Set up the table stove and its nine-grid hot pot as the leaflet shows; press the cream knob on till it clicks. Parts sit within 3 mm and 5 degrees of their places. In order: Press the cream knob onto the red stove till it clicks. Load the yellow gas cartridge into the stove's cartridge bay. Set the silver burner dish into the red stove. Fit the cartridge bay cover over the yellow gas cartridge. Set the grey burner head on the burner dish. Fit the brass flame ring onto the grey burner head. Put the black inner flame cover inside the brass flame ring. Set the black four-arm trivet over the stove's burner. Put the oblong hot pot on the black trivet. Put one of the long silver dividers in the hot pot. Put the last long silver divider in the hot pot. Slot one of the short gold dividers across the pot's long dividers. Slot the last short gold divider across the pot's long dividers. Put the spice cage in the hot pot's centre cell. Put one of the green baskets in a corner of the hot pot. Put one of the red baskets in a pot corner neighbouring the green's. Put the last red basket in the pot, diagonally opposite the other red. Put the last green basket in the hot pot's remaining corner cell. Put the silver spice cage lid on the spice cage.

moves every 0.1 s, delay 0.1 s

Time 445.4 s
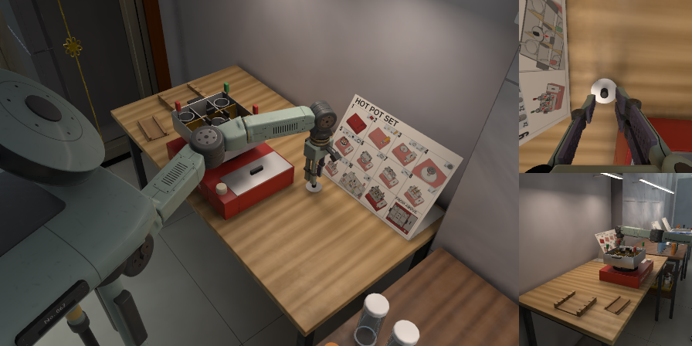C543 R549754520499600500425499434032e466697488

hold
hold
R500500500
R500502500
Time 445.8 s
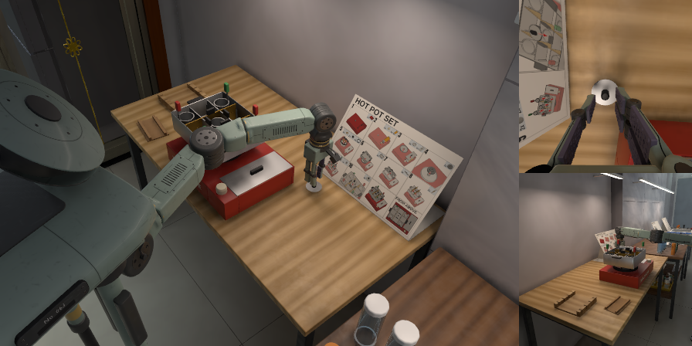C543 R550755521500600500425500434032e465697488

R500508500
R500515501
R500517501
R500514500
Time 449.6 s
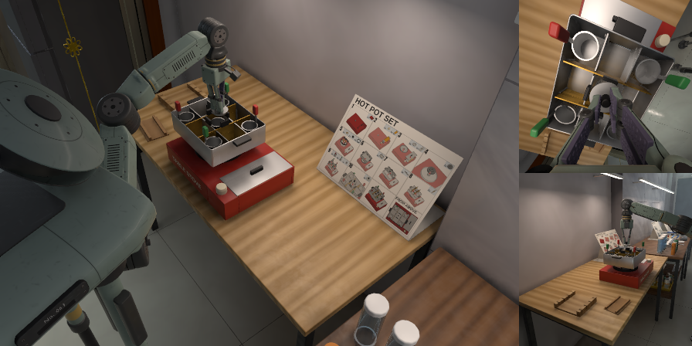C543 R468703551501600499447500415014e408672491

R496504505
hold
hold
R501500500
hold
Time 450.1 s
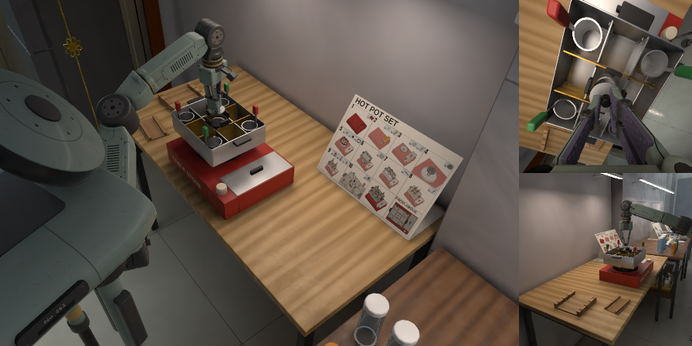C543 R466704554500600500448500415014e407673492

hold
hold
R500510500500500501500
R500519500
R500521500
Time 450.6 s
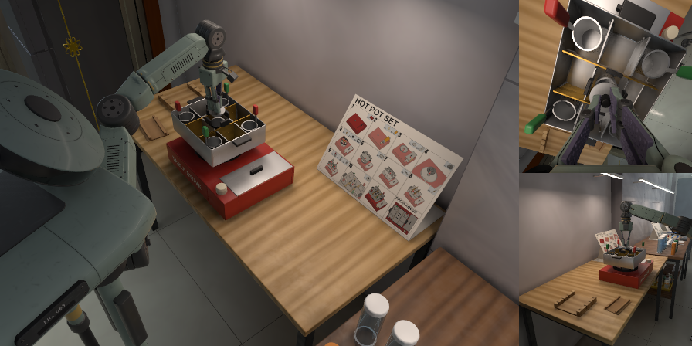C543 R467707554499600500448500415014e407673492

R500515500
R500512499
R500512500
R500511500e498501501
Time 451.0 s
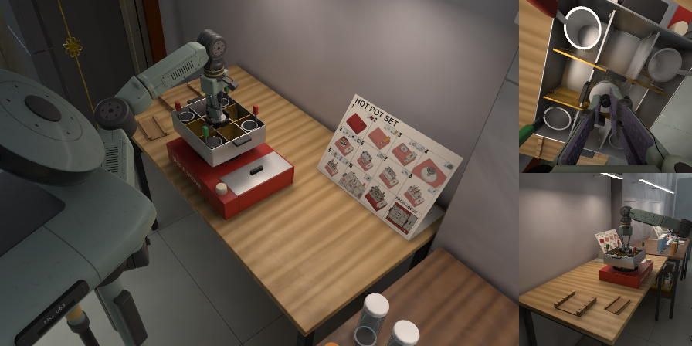C543 R467713553499600500448500415014e405676493

R500509500
R500505500
hold
hold
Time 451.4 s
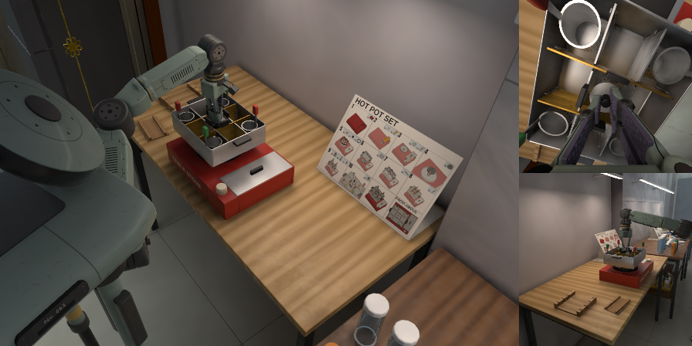C543 R467716553499600500448500415014e404677493

R500500500500500500510
hold
hold
hold
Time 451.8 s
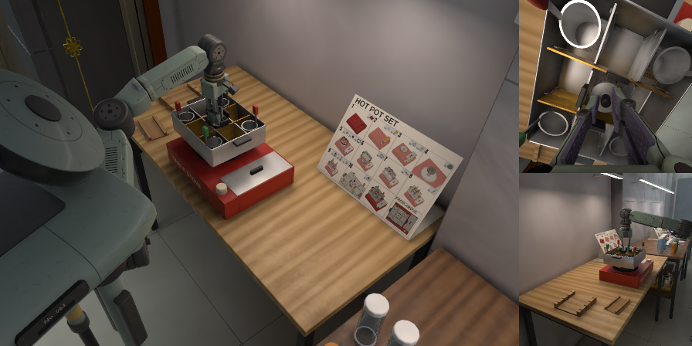C543 R467716554499600500448500415024e404677493

R500498500
R500488500
R500476499
R499466494
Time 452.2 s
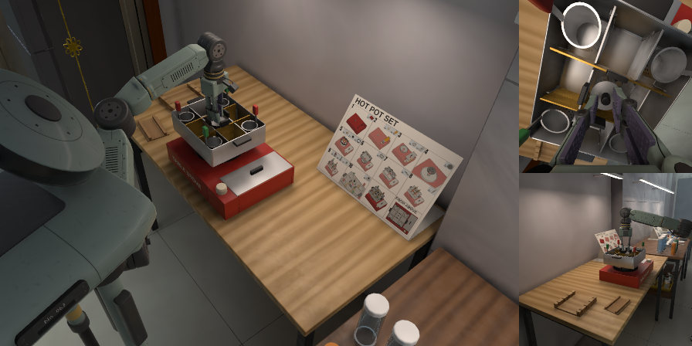C543 R467713554500600500448500415024e404676493

R496462487499500500536
R490466474
R486475460
R481481446
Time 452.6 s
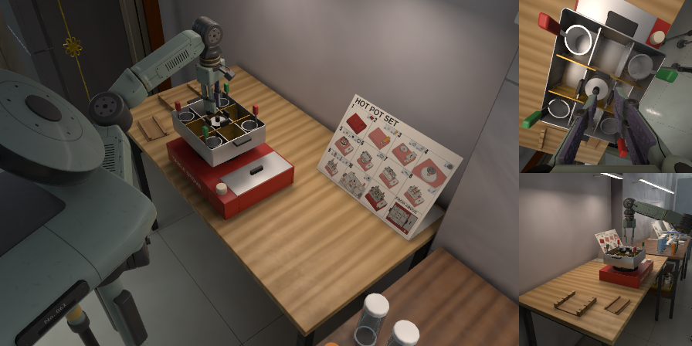C543 R464699546500600500448500415031e404670489

R479482438
R477483432
R478485433e459496476
R479486435e465505482
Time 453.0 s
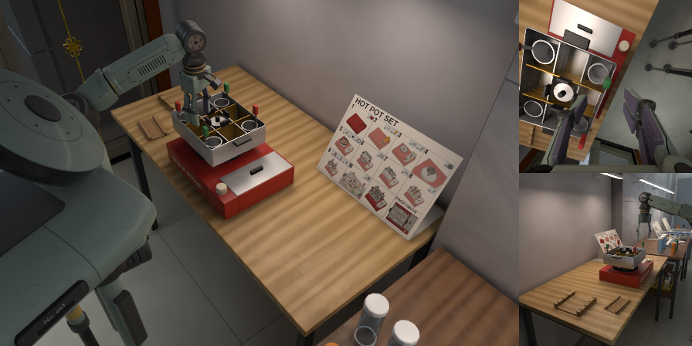C543 R456692521500600501448501415060e385664480

R480488441e472510488
R484494455e479508490
R489500469
R495503484
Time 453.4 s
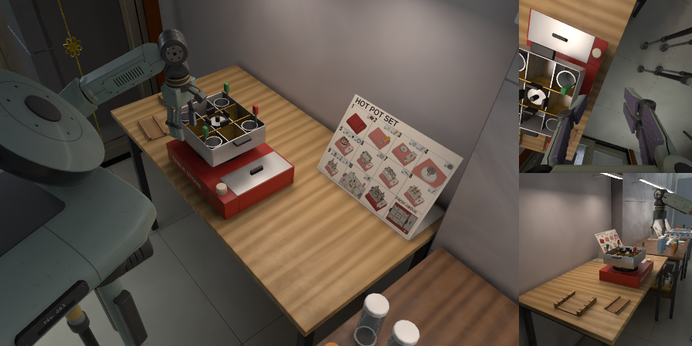C543 R448688499500600501448501415060e372666473

R499503494
hold
R500501500
hold
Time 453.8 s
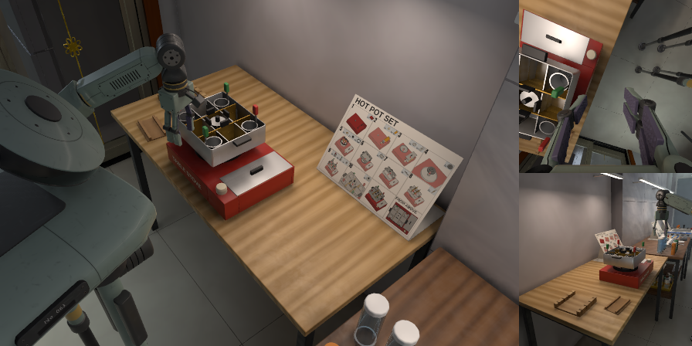C543 R448689496500600500448500415060e370667472

hold
hold
hold
hold
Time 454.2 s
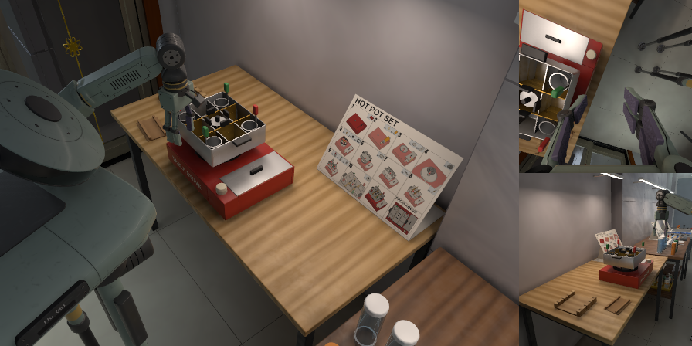C543 R448689497500600499448499415060e370667472

hold
hold
hold
hold
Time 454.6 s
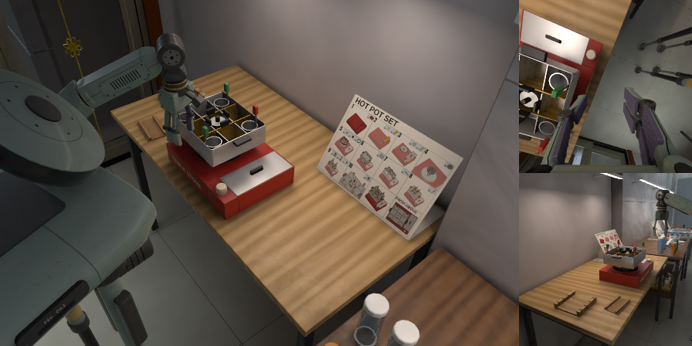C543 R448689497500600499448499415060e370667472

done
